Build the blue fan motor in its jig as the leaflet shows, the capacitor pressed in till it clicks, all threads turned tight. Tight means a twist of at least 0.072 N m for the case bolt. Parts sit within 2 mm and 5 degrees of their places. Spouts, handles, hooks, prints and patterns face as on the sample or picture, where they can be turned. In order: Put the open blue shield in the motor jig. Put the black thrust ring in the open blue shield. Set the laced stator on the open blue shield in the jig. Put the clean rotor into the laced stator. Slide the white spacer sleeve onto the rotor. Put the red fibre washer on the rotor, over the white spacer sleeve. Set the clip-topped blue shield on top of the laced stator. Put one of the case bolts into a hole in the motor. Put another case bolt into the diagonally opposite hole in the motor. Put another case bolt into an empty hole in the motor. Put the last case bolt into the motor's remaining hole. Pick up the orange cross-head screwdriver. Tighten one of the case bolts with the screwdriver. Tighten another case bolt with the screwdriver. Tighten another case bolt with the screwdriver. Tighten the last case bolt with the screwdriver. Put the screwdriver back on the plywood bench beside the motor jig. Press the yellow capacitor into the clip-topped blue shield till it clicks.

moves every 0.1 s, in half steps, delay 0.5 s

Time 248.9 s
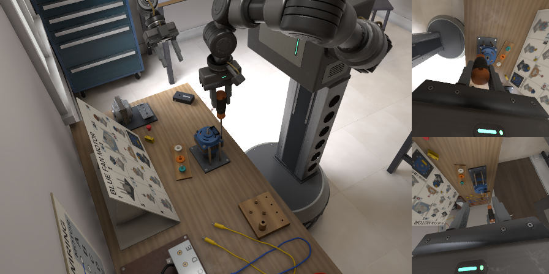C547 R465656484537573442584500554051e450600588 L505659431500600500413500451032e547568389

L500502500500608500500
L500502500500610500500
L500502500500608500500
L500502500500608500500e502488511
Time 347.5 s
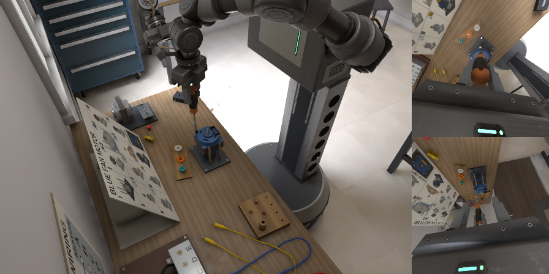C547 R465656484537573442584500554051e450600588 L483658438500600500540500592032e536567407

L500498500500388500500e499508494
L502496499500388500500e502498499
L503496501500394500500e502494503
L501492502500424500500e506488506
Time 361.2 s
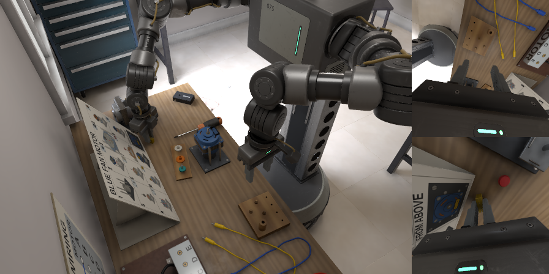C547 R436721454500600500544500590012e452617504 L529674376500600500419500442050e584587356

R500422500500506500500
R503402501502514499500
R501388502500516500500
R501386502500516500500
R500386500500518500500
R503388498502518499500
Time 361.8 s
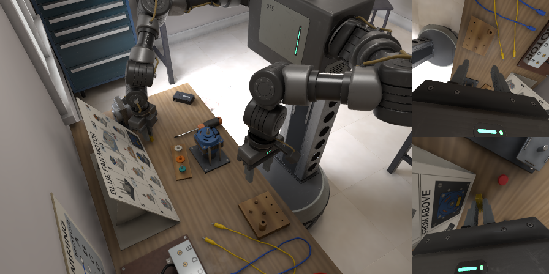C547 R436714454500600500545500590012e452611506 L529674376500600500419500442050e584587356

R523398495502518499500
R549412488502520499500
R577446480503520501500
R597476474500518500500
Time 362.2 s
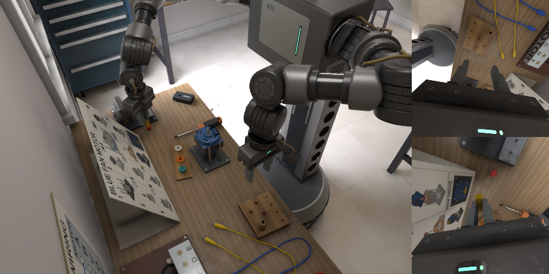C547 R436691454500600499555501584012e453596510 L529674376500600500419500442050e584587356

R608496472500518500500
R611500473500518500500e524486471
R611502473500516500500e533480463
R612500472499516498500e534486460
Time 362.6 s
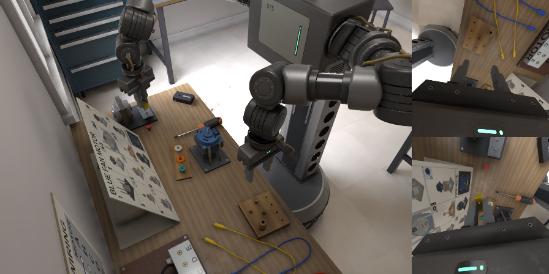C547 R442672452500600500566500575012e458585510 L529674376500600500419500442050e584587356

R612500472499518498500
R611502473501518497500
R606512474502518499500
R597526474500520500500
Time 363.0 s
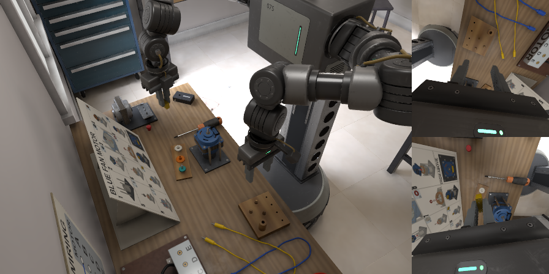C547 R464670446499600500575500566012e462582504 L529674376500600500419500442050e584587356

R569556483500518500500
R537580491500516500500
R511574498
R501552502
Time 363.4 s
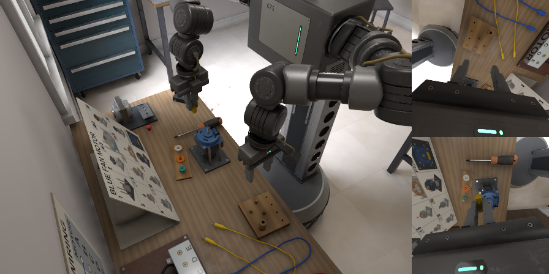C547 R487671440500600500582500557012e470583494 L529674376500600500419500442050e584587356

R498526501
hold
hold
hold
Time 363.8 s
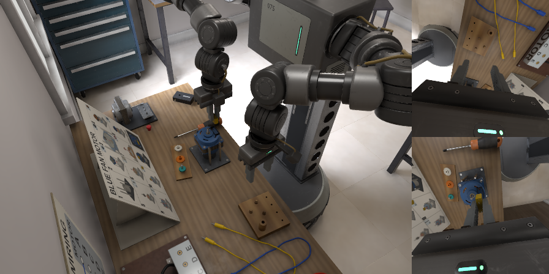C547 R500683437500600501589500546012e472593486 L529674376500600500419500442050e584587356

hold
hold
R500504500499502498500
R499508498
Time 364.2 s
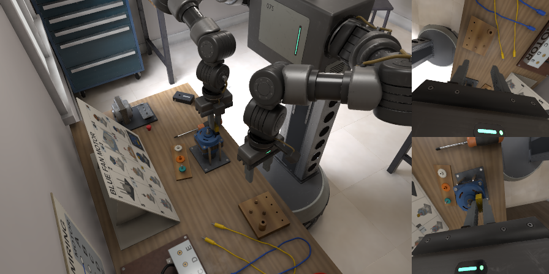C547 R500688437500600501589500546012e472595485 L529674376500600500419500442050e584587356

R497510499500502500500
R497510499
R501506502
hold
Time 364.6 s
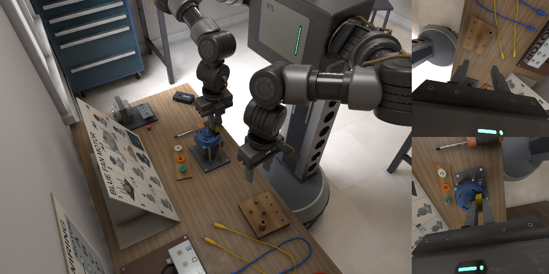C547 R500688437500600501589500546012e471595486 L529674376500600500419500442050e584587356

R504502502
hold
R504502502
hold
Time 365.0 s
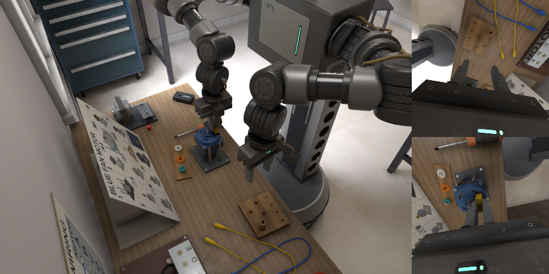C547 R499690437500600501590500545012e471597485 L529674376500600500419500442050e584587356

R503504501
R501506502
R500510500
R500514500
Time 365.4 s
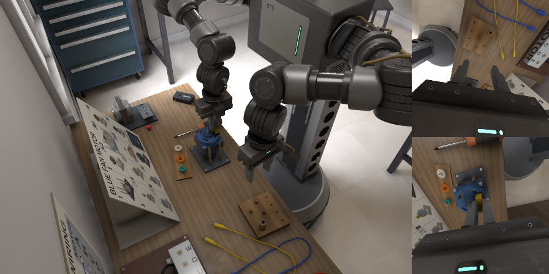C547 R500690437500600500589500545012e471596485 L529674376500600500419500442050e584587356

R500516500
hold
hold
R500508500
R500502500502498499500
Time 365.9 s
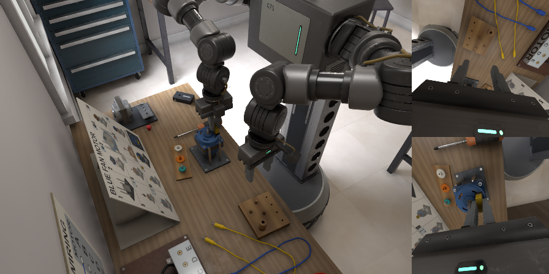C547 R500690437500600500589500545012e471597485 L529674377500600500419500442050e584587356

R500500500
hold
R503502501
hold
R504502502
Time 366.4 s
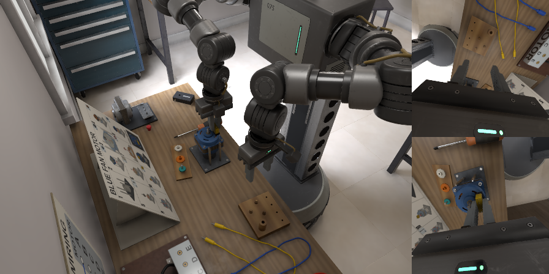C547 R500690437500600500589500545012e471597485 L529674377500600500419500442050e584587356

hold
R503504501
R500506500
R500510500
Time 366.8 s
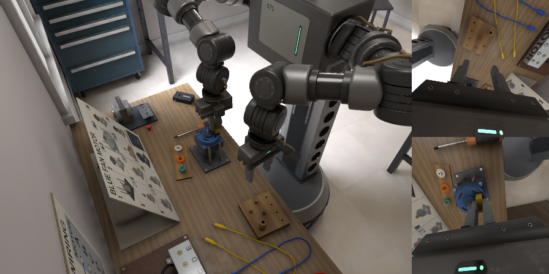C547 R500690437500600500589500545012e471597485 L529674376500600500419500442050e584587356

R500514500
hold
hold
hold
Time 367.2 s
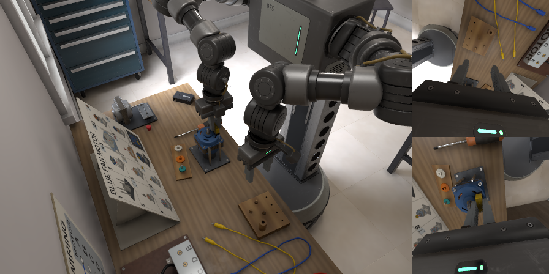C547 R500690437500600500589500545011e471597485 L529674376500600500419500442050e584587356

R500516500
R500520500
hold
hold
hold
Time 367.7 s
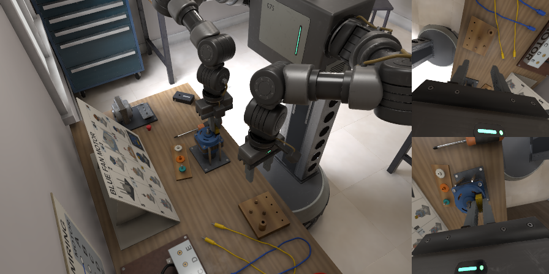C547 R500691437500600500589500545011e471597485 L529674377500600500419500442050e584587356

R499508498
R499500498
R500498500
hold
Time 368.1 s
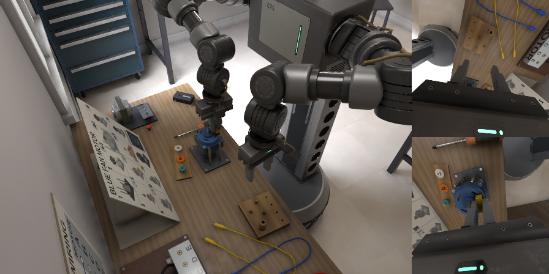C547 R500692437500600500589500545011e471598485 L529674377500600500419500442050e584587356

R500496500
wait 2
R500498500
R500500500500500500510
R500500500500500500507
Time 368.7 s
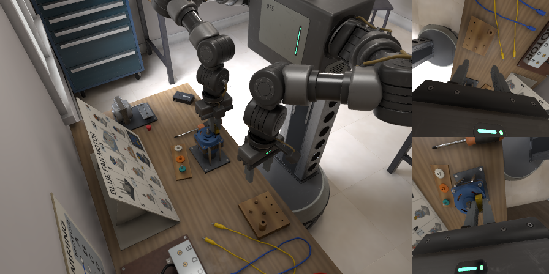C547 R500692437500600500589500545011e471598485 L529674376500600500419500442050e584587356

hold
hold
hold
hold
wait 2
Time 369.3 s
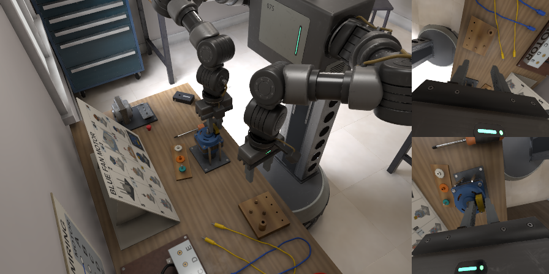C547 R500691437500600500589500545021e471598485 L529674376500600500419500442050e584587356

R500478500
R497452499500500500540
R491422496500500500540
R484416493500498500540
R476474489500498500540
R473548486500498500540e498526489
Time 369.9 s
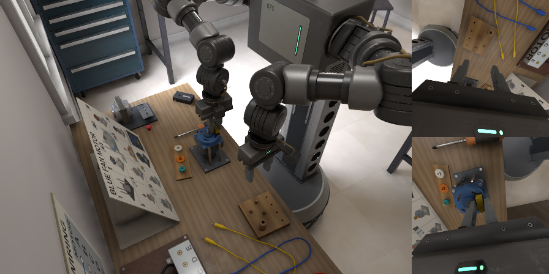C547 R500691437500600500589500545018e471597485 L529674376500600500419500442050e584587356

R479596489500498500500
R490604495
R500582500
R501556502
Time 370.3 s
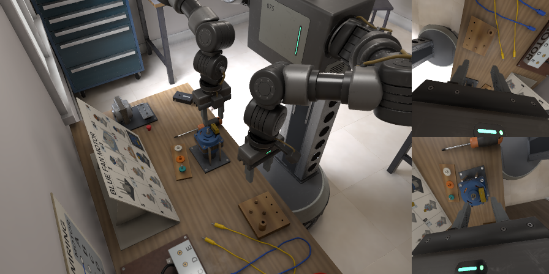C547 R497677436500600500589500546061e472588488 L529674376500600500419500442050e584587356

R501534502
R500526500
R500514500
hold
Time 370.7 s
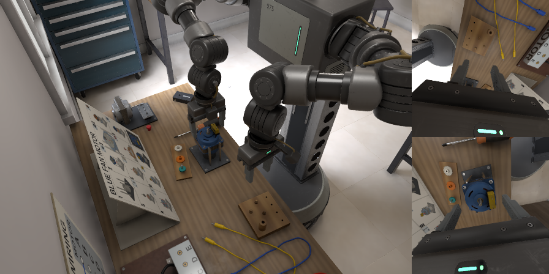C547 R494695434500600500588499547093e470601484 L529674376500600500419500442050e584587356

hold
R500500500500500500482
R500500500
hold
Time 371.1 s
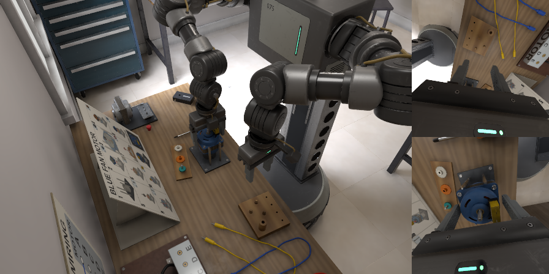C547 R494702434500600500588500547093e470605484 L529674376500600500419500442050e584587356

hold
hold
R501500502500500500494
hold
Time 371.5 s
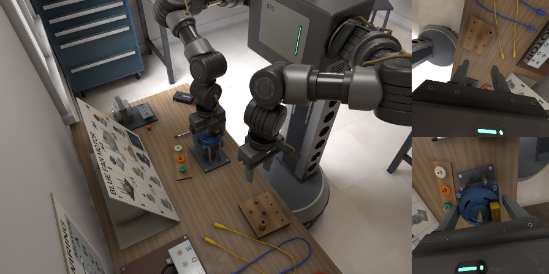C547 R494702434500600500588500547082e470605483 L529674376500600500419500442050e584587356

hold
R498500501500498500500
R498498501
R497498499500498500500
R497498499500498500500
R497496499
R497496499500498500500
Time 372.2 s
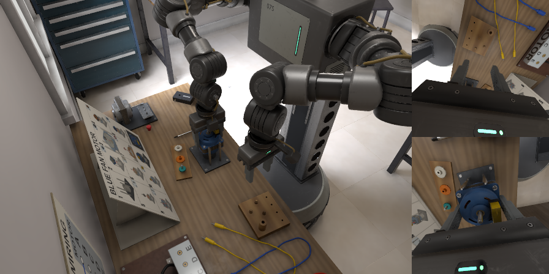C547 R494702434500600500588500547080e470605483 L529674376500600500419500442050e584587356

hold
hold
R500496500
hold
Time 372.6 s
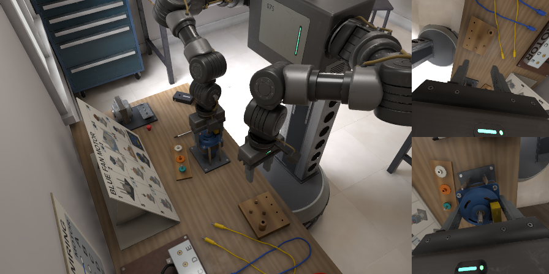C547 R494702434500600500588500548080e470605484 L529674376500600500419500442050e584587356

hold
hold
R501496502
hold
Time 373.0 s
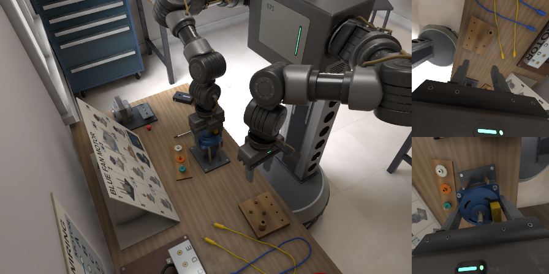C547 R494702434500600500587500549080e470605484 L529674376500600500419500442050e584587356

hold
R503496501
hold
hold
R504496502
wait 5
R501500502
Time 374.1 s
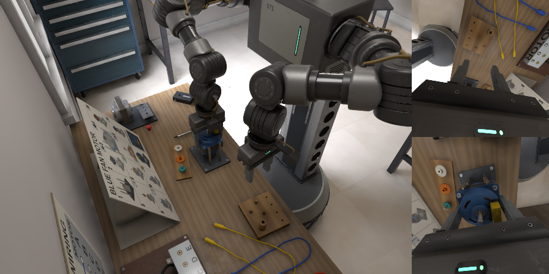C547 R494702434500600500587500549080e470605483 L529674376500600500419500442050e584587356

hold
hold
hold
R500500500
hold
hold
hold
R500500500500500500512
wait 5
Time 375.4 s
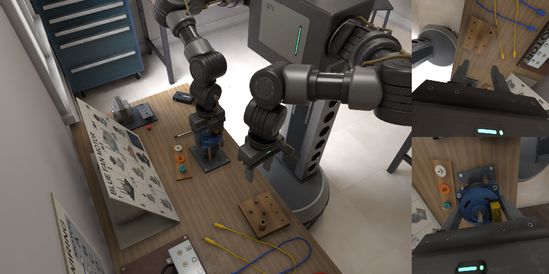C547 R494702434500600500587500549080e470605483 L529674376500600500419500442050e584587356

R501476502
R501448502
R501420502
R499402503
R491392513
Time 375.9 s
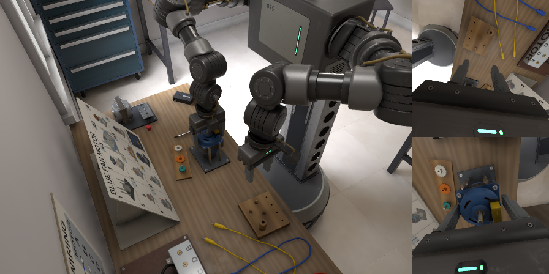C547 R494702434500600500587500549092e470605483 L529674376500600500419500442050e584587356

R482400528
R467424549
R456446565
R462468559
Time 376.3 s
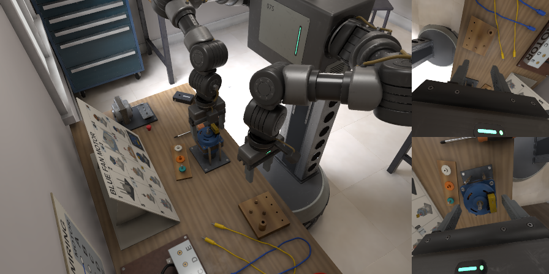C547 R494688434500600500587500549092e471595486 L529674376500600500419500442050e584587356

R474482542
R487492520
hold
hold
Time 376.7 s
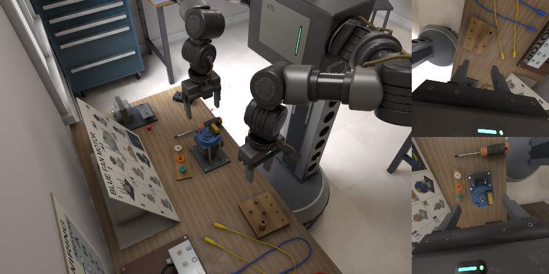C547 R488671443500600500587500549092e466583498 L529674376500600500419500442050e584587356

hold
hold
hold
hold
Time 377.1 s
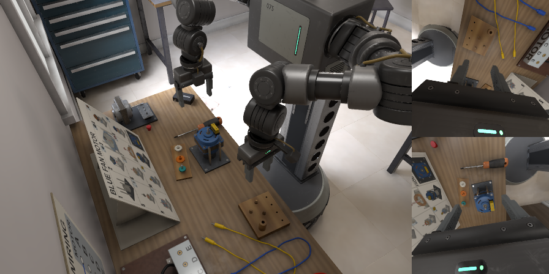C547 R485668449500600500587500549092e463581504 L529674376500600500419500442050e584587356

hold
hold
hold
hold
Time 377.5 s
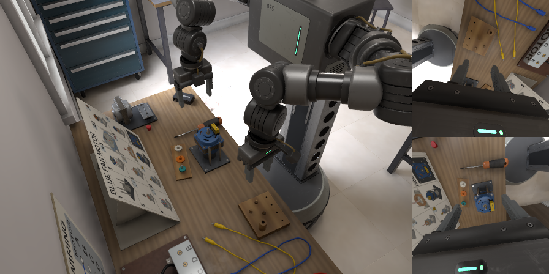C547 R485669449500600500587500549092e463581504 L529674376500600500419500442050e584587356

hold
hold
hold
hold
hold
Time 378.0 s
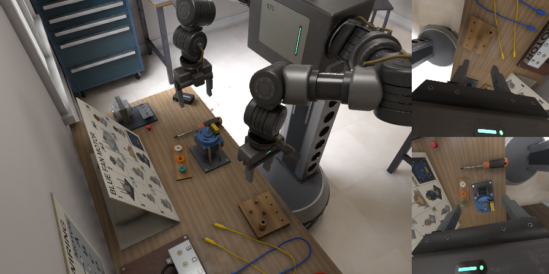C547 R485669449500600500587500549092e463581504 L529674376500600500419500442050e584587356

hold
hold
hold
hold
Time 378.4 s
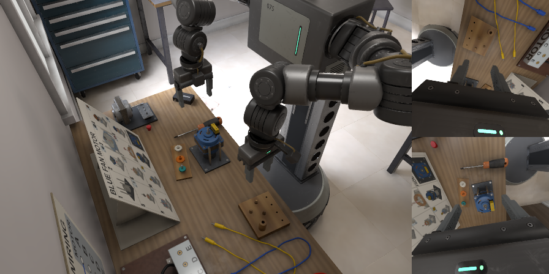C547 R485669449500600500587500549092e463581504 L529674376500600500419500442050e584587356

done
